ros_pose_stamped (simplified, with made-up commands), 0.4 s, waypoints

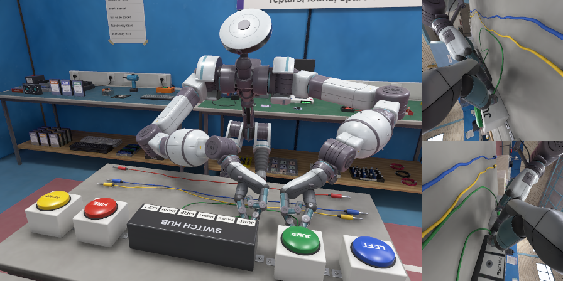R 900 136 46, 81 4 -59, 0 100 7, 0, tips 21 45 153, 25 67 155, 9 54 90. L 902 272 45, 81 5 -59, 0 100 8, 0, tips 22 -46 153, 24 -71 154, 9 -54 88. Camera 1619 204 567, -90 -23 -36, -25 97 0
right_pose: {position: {x: 0.8996, y: 0.1364, z: 0.0457}, orientation: {x: 0.015, y: 0.891, z: 0.030, w: 0.453}}
right_gripper: {position: 0.0000}
right_thumb: {thumb_x: 0.0215, thumb_y: 0.0451, thumb_z: 0.1529}
right_index: {index_x: 0.0247, index_y: 0.0669, index_z: 0.1548}
right_middle: {middle_x: 0.0088, middle_y: 0.0536, middle_z: 0.0899}
left_pose: {position: {x: 0.9019, y: 0.2717, z: 0.0453}, orientation: {x: 0.017, y: 0.890, z: 0.035, w: 0.454}}
left_gripper: {position: 0.0000}
left_thumb: {thumb_x: 0.0216, thumb_y: -0.0460, thumb_z: 0.1529}
left_index: {index_x: 0.0243, index_y: -0.0714, index_z: 0.1539}
left_middle: {middle_x: 0.0086, middle_y: -0.0543, middle_z: 0.0879}

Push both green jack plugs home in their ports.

right_pose: {position: {x: 0.9079, y: 0.1366, z: 0.0457}, orientation: {x: 0.015, y: 0.891, z: 0.030, w: 0.453}}
right_thumb: {thumb_x: 0.0231, thumb_y: 0.0608, thumb_z: 0.1481}
right_index: {index_x: 0.0274, index_y: 0.0516, index_z: 0.1490}
right_middle: {middle_x: 0.0088, middle_y: 0.0535, middle_z: 0.0837}
left_pose: {position: {x: 0.9100, y: 0.2715, z: 0.0452}, orientation: {x: 0.017, y: 0.890, z: 0.035, w: 0.454}}
left_thumb: {thumb_x: 0.0221, thumb_y: -0.0499, thumb_z: 0.1514}
left_index: {index_x: 0.0252, index_y: -0.0684, index_z: 0.1529}
left_middle: {middle_x: 0.0086, middle_y: -0.0542, middle_z: 0.0880}
